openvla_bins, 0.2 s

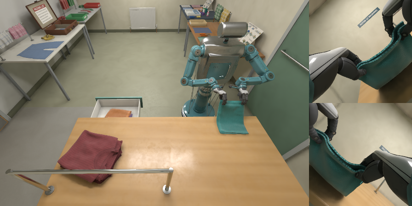R 572 4 1170, 11 99 2, 10 1 -99, 1, tips 16 40 123, 20 56 125, 4 56 124. L 731 3 1170, -10 99 2, 11 -1 99, 1, tips 17 -40 123, 22 -57 125, 4 -54 124. Base. Camera 1793, -1 -70 -72

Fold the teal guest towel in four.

129 119 119 134 127 129 0 128 128 128 128 128 128 128 128 128 128 118 118 134 129 127 0 128 128 128 128 128 128 128 128 128 128 128 128
